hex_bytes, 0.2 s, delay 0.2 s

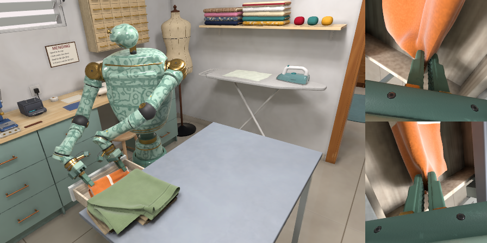R -500 801 992, 64 71 -30, 55 -70 -46, 8. L -371 822 1134, 45 88 -14, -70 45 56, 8. Base. Camera 1598, -2 43 90, 100 5 0

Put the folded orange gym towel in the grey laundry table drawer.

7F278883F9417FC837F5E80884E82E76180081EF42800800800
